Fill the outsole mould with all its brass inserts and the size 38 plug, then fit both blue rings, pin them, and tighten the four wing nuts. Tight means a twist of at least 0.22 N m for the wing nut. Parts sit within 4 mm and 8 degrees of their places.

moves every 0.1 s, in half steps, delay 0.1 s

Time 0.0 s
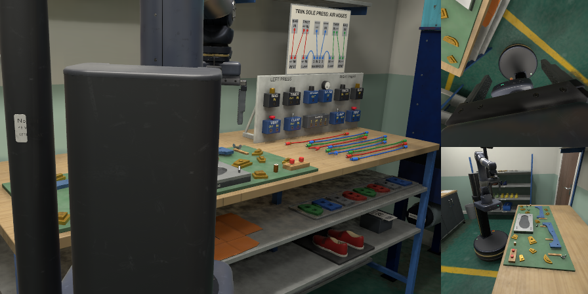C513 R496542486500600501600500500110e481461407

hold
B502498503
B507492511
R502500501 B513484521
B520477531
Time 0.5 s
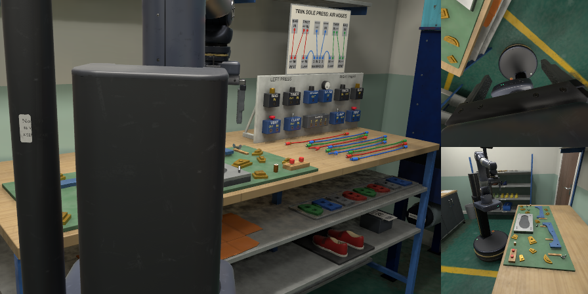C513 R495542488500600501600500502110e482461408

B527470541
B532464549
B537459556
B542455563
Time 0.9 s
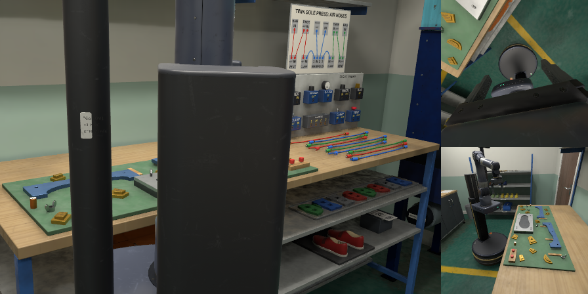C513 R496542502500600501599500515110e492461419

B544452567
B545451569
B547450571
B546451569
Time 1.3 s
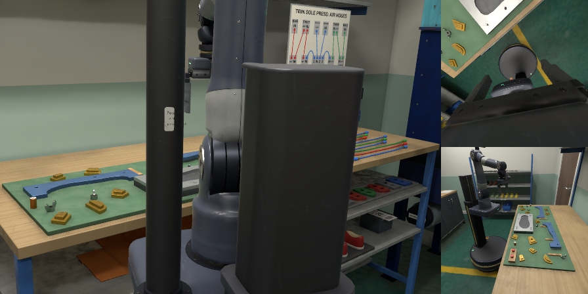C513 R494542523500600501594500535110e506461440

B544453566
B541456562
B537460556
B531464549
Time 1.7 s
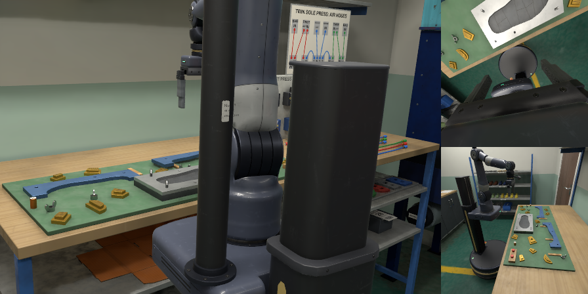C513 R487542543500600501585500552110e515461464

B525471540
B519478531
B513486519
B506493509
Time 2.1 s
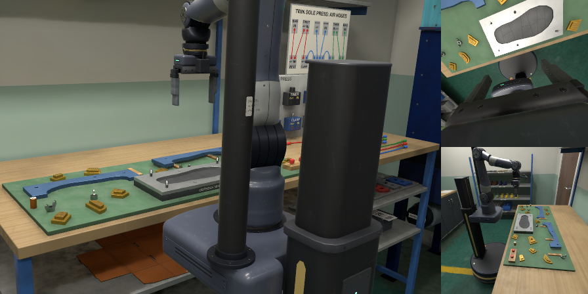C513 R482542553500600500579500561110e519461480

hold
hold
hold
hold
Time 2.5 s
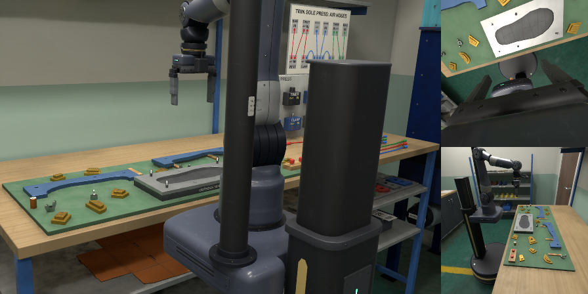C513 R481542553500600501578500562110e519461482

R489506505500502500500
R472516512500504500460
R443532526500510500460
R416546537500514500460
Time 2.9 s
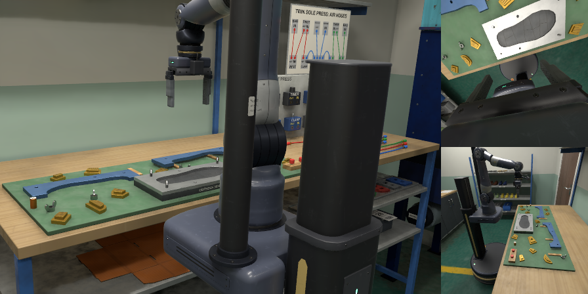C513 R477544555500600501580500560101e518461484

R393562546500518500460
R384574549500520500460
R380584551500520500466
R382588552502520501500
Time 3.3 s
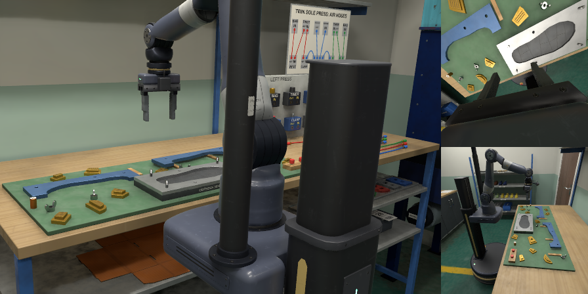C513 R454558565501600500587499549065e503464503

R382590552501520503500
R379594553501520503500
R377590552502520501500
R383580551502520501500
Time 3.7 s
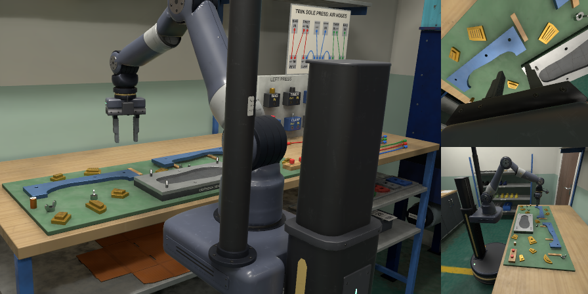C513 R428578577501600499594499535045e482478522

R388572550501520503500
R403560543501518503500
R434542530502512501500
R462524517502506501500
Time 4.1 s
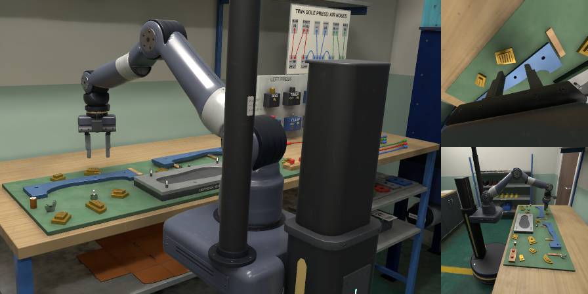C513 R405593586501600499598499522045e464500533

R484510509
hold
hold
hold
hold
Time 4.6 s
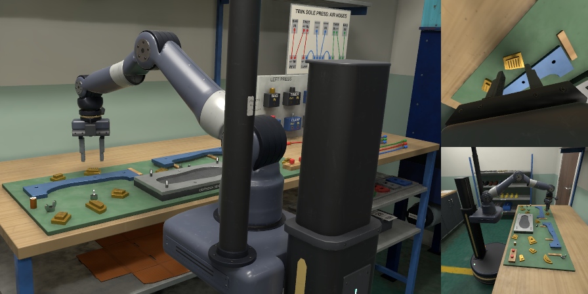C513 R401595588501600500598499521045e460507535

hold
R503496499
hold
R503496499
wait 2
R502516501501500503500
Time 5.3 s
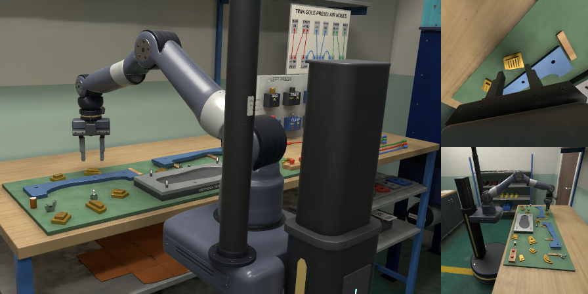C513 R402595588501600500598499521045e460507535

R500534500
R500540500
R500534500500498500500
R503522499
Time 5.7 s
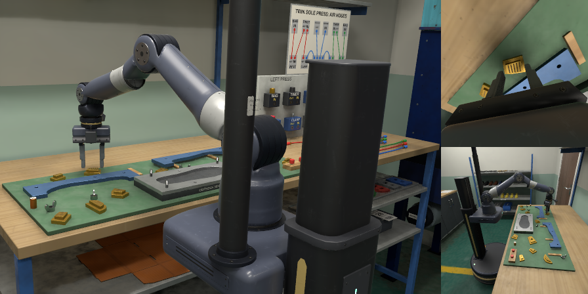C513 R401601588500600500598500521045e459509536

R503512499
hold
hold
R503496499500500500481
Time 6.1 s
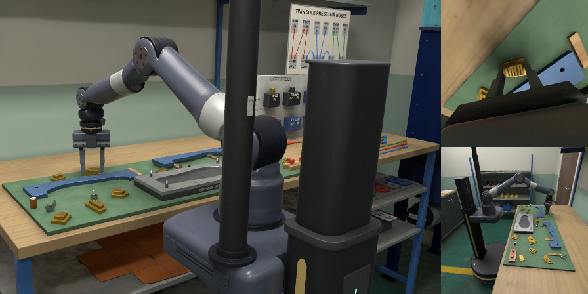C513 R401604588500600500598500522045e458511537

hold
R501498498
hold
hold
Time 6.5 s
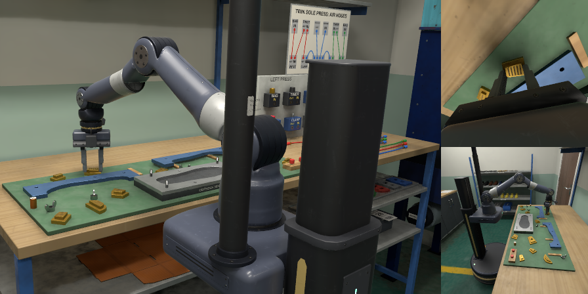C513 R401604588500600500598500522037e458511537

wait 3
R501500498
hold
hold
R501482498
R504460498
R512438496502498501500
R528430490500494500500
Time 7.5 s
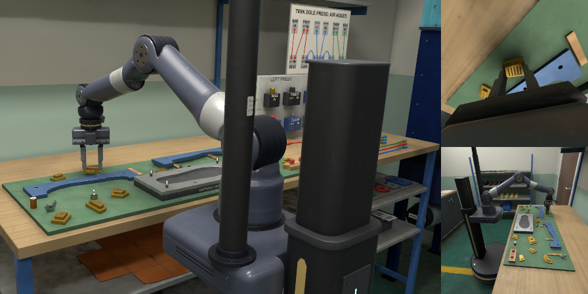C513 R401600588500600500598500522037e459509536

R559442477500486500500
R590462464500480500500
R613480456500476500500
R621490454500472500500
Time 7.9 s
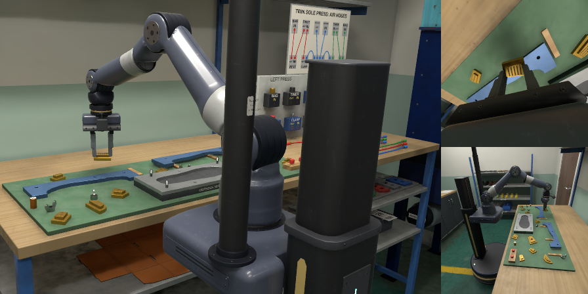C513 R413589583499600500595500531037e468494531

R628496452498470499500
R629496450498470499500
R626496450498470499500
R624498449500472500500
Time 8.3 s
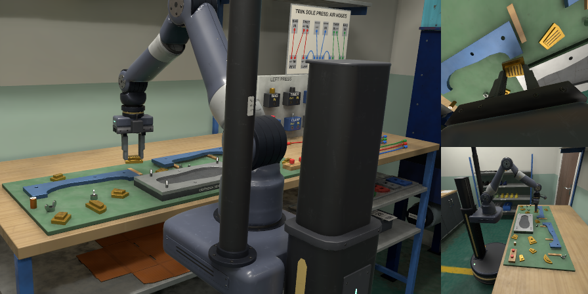C513 R439589573499600500586501550037e483478523

R619502453500472500500
R613508456498474499500
R586518467498480499500
R557524476501486498500
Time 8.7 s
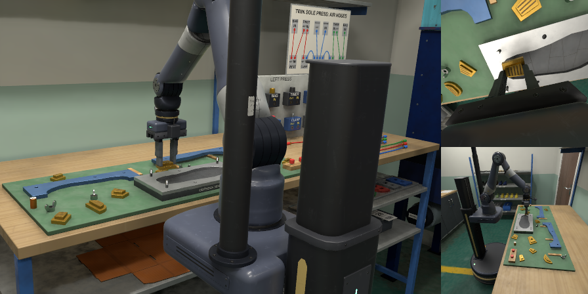C513 R465590563499600500574501567037e497470516

R530524489
R509518497
R502510501
R500502500
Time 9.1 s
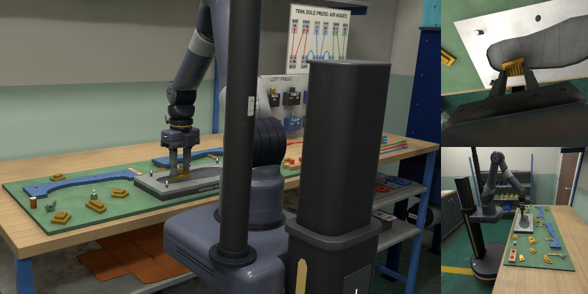C513 R473595560500600500570500572037e499470516

hold
hold
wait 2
R499498502
hold
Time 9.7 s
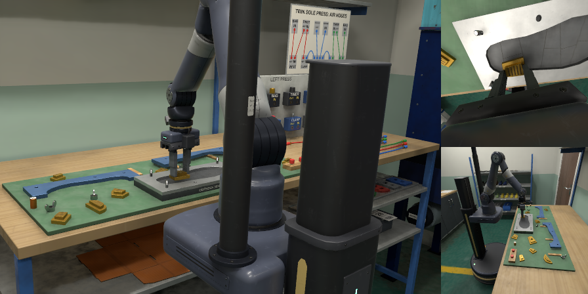C513 R473595560500600500570500572037e499470517

hold
hold
R502500501
R502502501
R502504501500498500500
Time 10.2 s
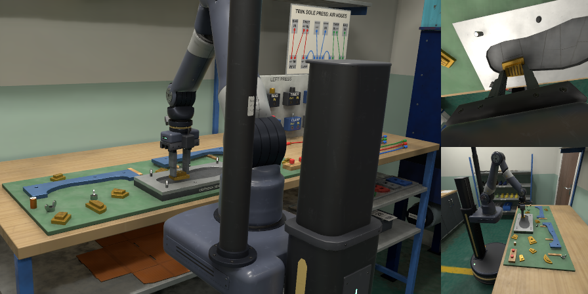C513 R472596561500600500570500572037e498470517

R502508501
R502510501
R501510498
R502508497
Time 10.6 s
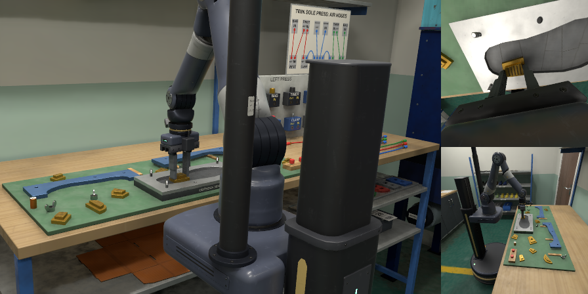C513 R472598561500600500569500572037e498471519

R501508498
R501508498
hold
hold
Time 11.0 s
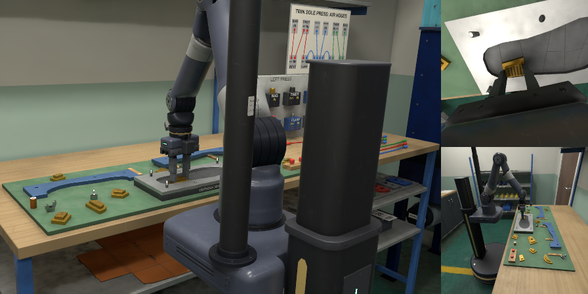C513 R472600561500600500569500572037e497472520

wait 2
R503500499500500500510
R503500499500500500506
hold
R500486500
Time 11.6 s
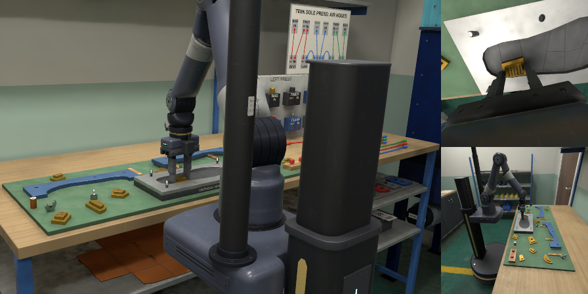C513 R473600561500600500569500572043e497472520

R500470500
R494462491
R484464481500496500494
R459476460500490500500
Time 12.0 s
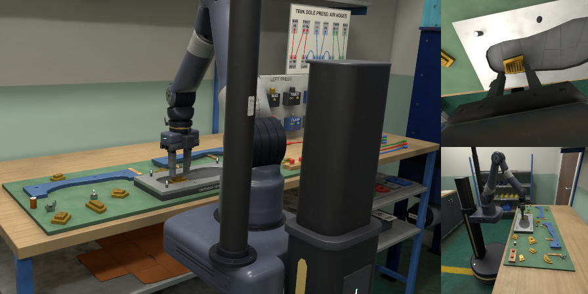C513 R472596560500600500569500572043e499470516

R436490437499484502500
R418498417499478502500
R409500406500476500500
R406500404500476500500
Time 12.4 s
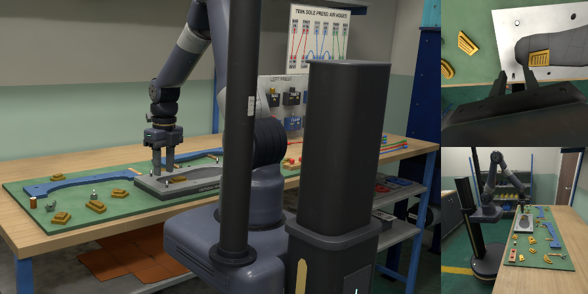C513 R459592547500600500560500580037e495468508

R406500404499476502500
R404500403499476502500
R402498402499476502500
R404498403497476501500
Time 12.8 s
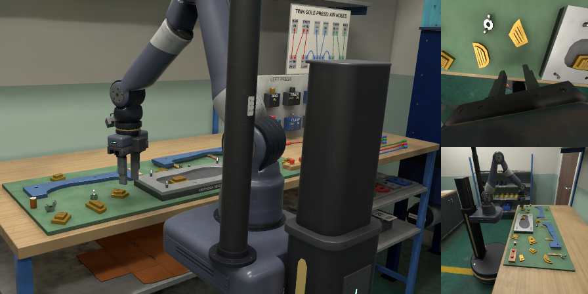C513 R441592529500600500547500588037e486469500

R406500407497476501500
R410504409499476502500
R418506417499478502500
R441510440499484502500
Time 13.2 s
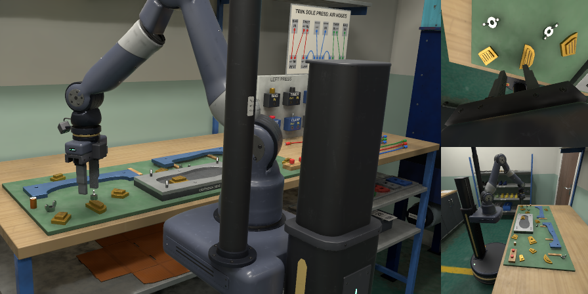C513 R418592506500600500529500596037e475473493

R463512462499490502500
R484508484
R496504495
hold
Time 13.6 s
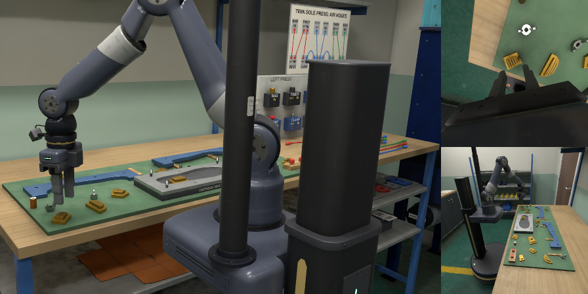C513 R409594497500600500521500598037e468476489

hold
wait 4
R503498502
hold
hold
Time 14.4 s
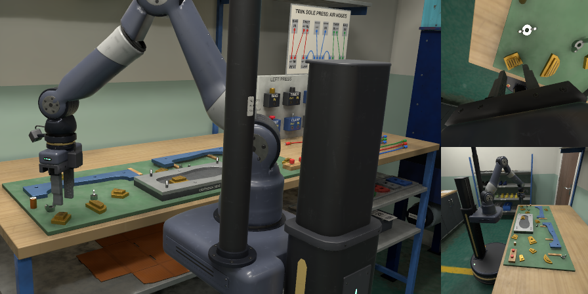C513 R409594497500600500521500598037e468476489

hold
R501518498
R501538498
R501544498
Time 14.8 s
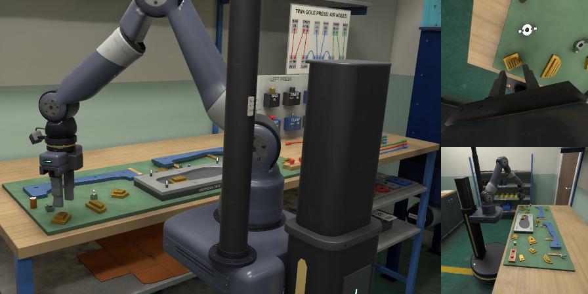C513 R409596497500600500521500598037e467477489

R503538499
R503524499
R502512501
hold
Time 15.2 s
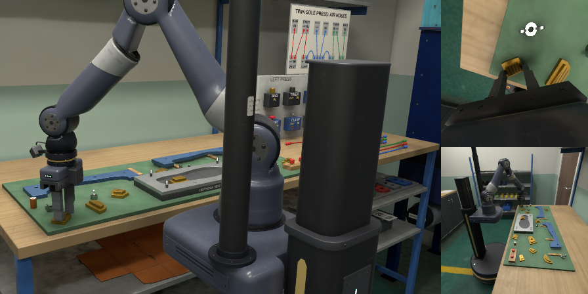C513 R409604496500600500521500598037e462481490

hold
R503498499500500500481
hold
hold
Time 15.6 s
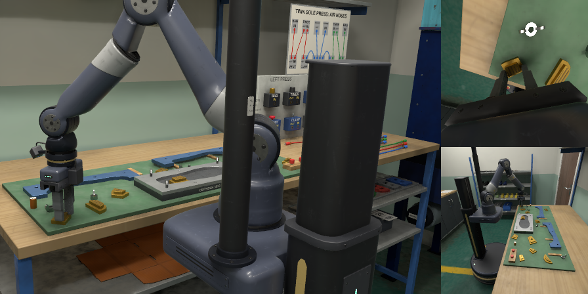C513 R409604496500600500521500598030e462481490

hold
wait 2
R502480501
R502460501
R508440510500504500500
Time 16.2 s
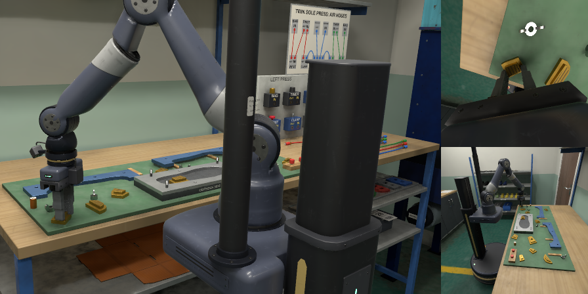C513 R409603496500600500521500598029e463480490

R520432524500508500500
R542446548500514500500
R562466572500522500500
R576484591500528500500
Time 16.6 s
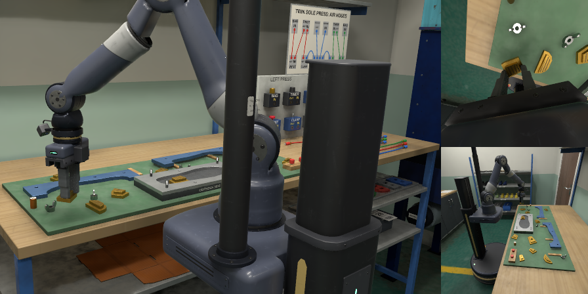C513 R413591502500600500526500596029e473474491

R585494599500532500500
R587498603500532500500
R587498603501532498500
R588500601501532498500
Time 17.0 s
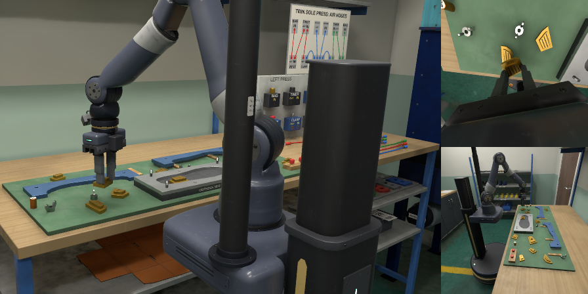C513 R428589520499600499545501589029e483469499

R587500603503532499500
R587498606503532499500
R587500603501532498500
R585504599501532498500
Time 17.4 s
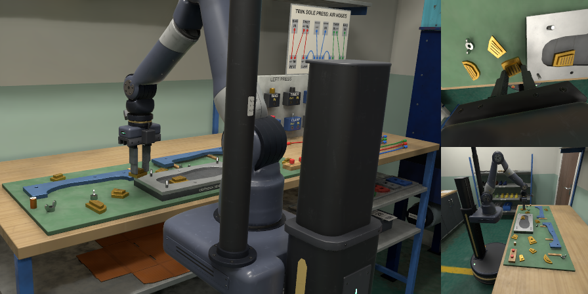C513 R449589545499600500567501574029e491468507

R578510595503530499500
R561520573503522499500
R541528550500514500500
R519526525500508500500
